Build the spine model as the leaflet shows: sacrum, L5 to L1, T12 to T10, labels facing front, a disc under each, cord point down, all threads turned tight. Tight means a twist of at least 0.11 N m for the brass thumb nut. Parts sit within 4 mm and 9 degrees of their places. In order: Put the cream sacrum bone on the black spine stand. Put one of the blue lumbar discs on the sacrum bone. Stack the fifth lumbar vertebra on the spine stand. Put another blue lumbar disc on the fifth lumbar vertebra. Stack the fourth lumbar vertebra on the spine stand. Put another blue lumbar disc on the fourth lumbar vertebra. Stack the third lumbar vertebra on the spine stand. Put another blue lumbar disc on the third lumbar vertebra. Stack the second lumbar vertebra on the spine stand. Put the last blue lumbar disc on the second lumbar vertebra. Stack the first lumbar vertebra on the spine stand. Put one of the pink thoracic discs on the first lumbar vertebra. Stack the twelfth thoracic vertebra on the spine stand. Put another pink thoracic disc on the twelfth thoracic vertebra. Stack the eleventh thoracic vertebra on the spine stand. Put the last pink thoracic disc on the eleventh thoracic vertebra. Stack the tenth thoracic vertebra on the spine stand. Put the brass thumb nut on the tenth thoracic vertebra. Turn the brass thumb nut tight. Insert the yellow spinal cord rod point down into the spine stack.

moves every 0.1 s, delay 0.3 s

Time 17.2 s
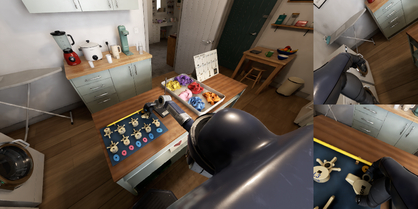C545 R481662387474595481442500582035t515512625i515580625m506544574r490540566l479539560e556620313 L359566263500600500564500423096t515512623i521394624m504394625r487393622l472396602e381563182 E460545

Rt502524496i502478495m500500497r500500497
R500500499t502520497i502480496m500500497l501501498
R500496499t501518498i502482497m500500497r500500497l500500498
R501489499t501516498i502484497m500500497l500500498
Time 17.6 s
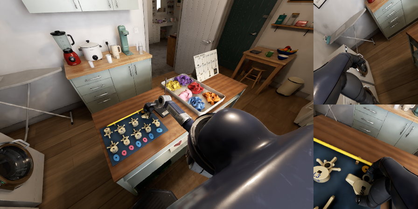C545 R481662387474595481442500582033t515513624i515577625m506544570r490540562l479539556e556620313 L359566263500600500564500423096t515512623i521394624m504394625r487393622l472396602e381563182 E460545

R502477501t500515498i501485497m500500497r500501497l500500498
R503467503t500514499i501486498m500500497l500501498e507489511
R506457507t500513499m500500497r500501498e509483517
R509451511500499500500i501487498m500501498r500501498l500501499e508478521
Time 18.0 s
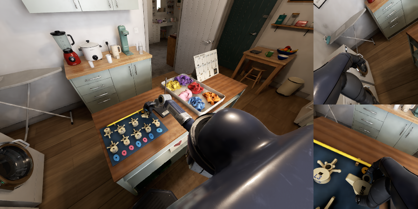C545 R481658387474595481442500582033t516512624i515577625m506544567r490540559l479539554e557619314 L359566263500600500564500423096t515512623i521394624m504394625r487393622l472396602e381563182 E460545

R511448514t501515498l500501499e506476522
R511447514500499500500i502486498m500501499r499501499e505473523
R511448514500498500500e504471523
R511448515e503469522
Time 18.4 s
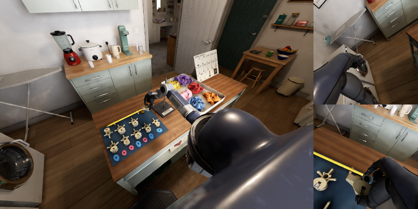C545 R484639391474595481442500581034t515512625i515577625m506544563r490541557l479541552e560613320 L359565263500600500564500423096t515512623i521394624m504394625r487393622l472396602e381563182 E460545

R511448515t501514499i501486498r500502499e501468521
R512448515499499501500e500467520
R514449515499498501500e500465518
R516451516500498500500
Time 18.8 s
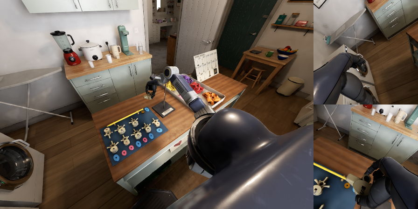C545 R489613398474595481441500580034t516512624i516578625m506545563r490542556l478541551e562597332 L359566263500600500564500423096t515512623i521394624m504394625r487393622l472396602e381563181 E460545

R523456519
R530462522500499500500t501515498i501485498l500501500
R538471524
R541481524501499500500
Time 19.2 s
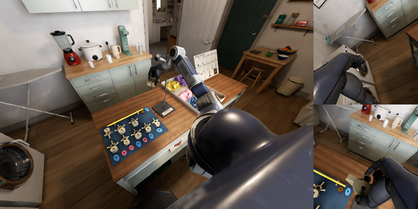C545 R497592406474594479439501579034t516512625i515577625m506545563r490543556l478541551e562582339 L359566263500600500564500423096t515512623i521394624m504394625r487393622l472396602e381563181 E460545

R535491519501499500500
R524497512t500513499i502486498
R512499505
R504500501
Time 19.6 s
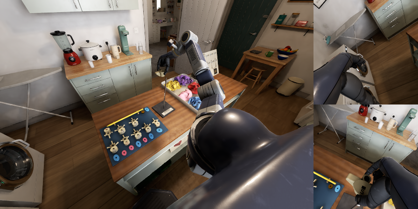C545 R511582415474594479437500578034t516512624i515578625m506545563r490543556l478542551e561572341 L359566263500600500564500423096t515512623i521394624m504394625r487393622l472396602e381563181 E460545

Rt500513499i501487498
hold
R500500497t501514499i501486498
R499501490500499500500e507504497
R498502484500498500500t501515498e512507494
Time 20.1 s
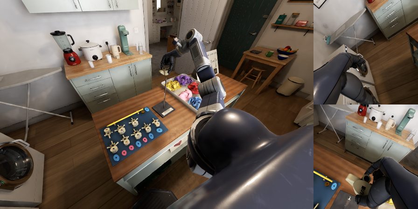C545 R515582418474594479437500578034t515512625i515578626m506545563r490543556l478542551e561569342 L359566263500600500564500423096t515512623i521394624m504394625r487393622l472396602e381563181 E460545

R499504483e510512494
R499506486499499500500e505513495
R500507492499499500500t500513499e503507497
R500506497
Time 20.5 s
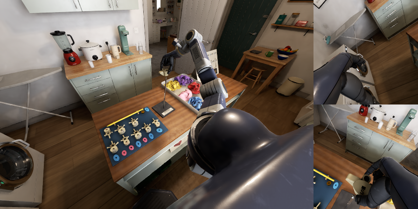C545 R515583413475595479436500577034t516512625i515578625m506545563r490543556l478542551e565572340 L359566263500600500564500423096t515512623i521394624m504394625r487393622l472396602e381563181 E460545

hold
R500502498
hold
R501500499t501515499
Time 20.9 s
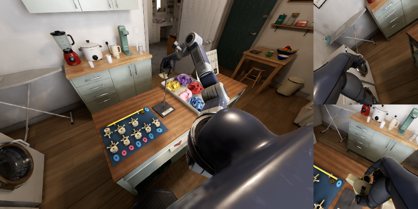C545 R514585411475594478435501576034t515512625i515578626m506545563r490543556l478542551e565574339 L359566263500600500564500423096t515512623i521394624m504394625r487393622l472396602e381563181 E460545

R501501499
R501505499
R501509499
R501511499t501513498
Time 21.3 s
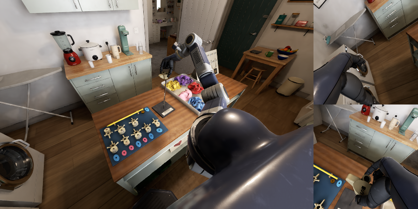C545 R514585411475594478435501576034t515512625i515578626m506545563r490543556l478542551e565575339 L359566263500600500564500423096t515512623i521394624m504394625r487393622l472396602e381563181 E460545

R500513499
R500518499t501512498i501487498
R501525499
R501538499
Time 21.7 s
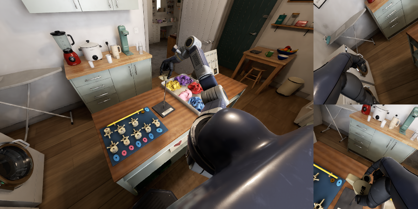C545 R514590411475594478435501576034t516512624i515578626m506545563r490543556l478542551e566578338 L359566263500600500564500423096t515512623i521394624m504394625r487393622l472396602e381563181 E460545

R501547499t500513499e502525490
R501551499e501526488
R500551499e498525489
R500552499e496523490
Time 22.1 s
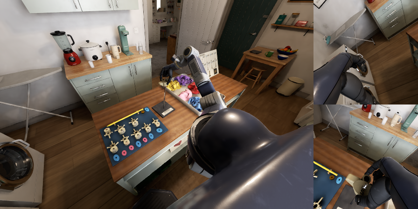C545 R514603411475594478435501576034t516512624i515577625m506545563r490543556l478542551e566584336 L359566263500600500564500423096t515512623i521394624m504394625r487393622l472396602e381563182 E460545

R501552499
R501552499t501515499
R500552499
R500551499
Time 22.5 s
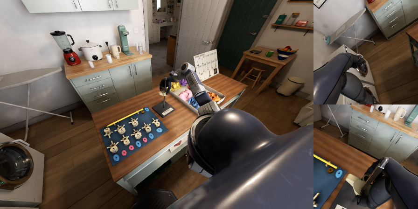C545 R514625411475594478435501576034t515512624i515577625m506545563r490543556l478542551e565595332 L359565263500600500564500423096t515512623i521394624m504394625r487393622l472396602e381563182 E460545

R501549499t501513499
R500542499
R500532499t500514499i501487498e494505499
R501519499e498501500
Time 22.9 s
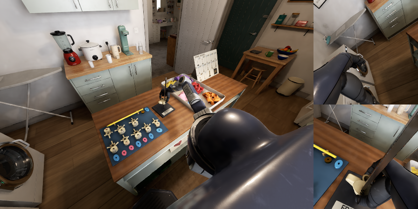C545 R514648411475594478435501576034t515512624i515577625m506545563r490543556l478542551e561603329 L359565263500600500564500423096t515512623i521394624m504394625r487393622l472396602e381563182 E460545

R501510499t501511499i501490499
R500505500t500504500i500497500
Rt500499500i500501500
Rt500498500i500502500
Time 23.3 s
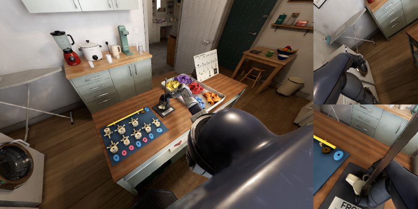C545 R514660410475594478435501576034t515512625i515577625m506545563r490543556l478542551e558606328 L359566263500600500564500423096t515512623i521394624m504394625r487393622l472396602e381563181 E460545

R501501499t500497500i500503500
Rt500496500i500504500
R501500499t500493500i500510500m500499505r500498504l501498503
Rt499496500m500499506r500499503l500499503
